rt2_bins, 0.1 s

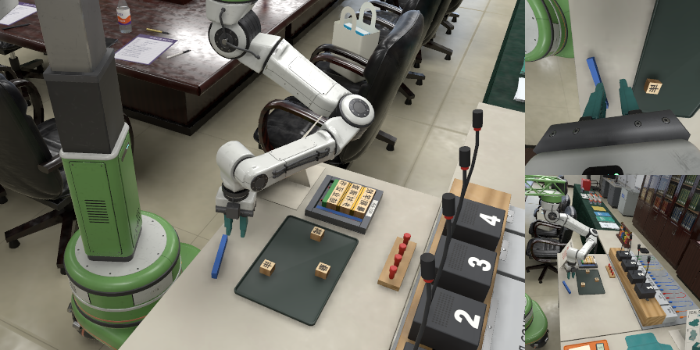R 354 -302 89, 0 1 -100, 99 -14 0, 27. Base. Camera 429 -1313 1042, -1 80 -61, 100 3 3

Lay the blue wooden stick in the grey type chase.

0 121 125 121 129 128 130 182 128 128 128
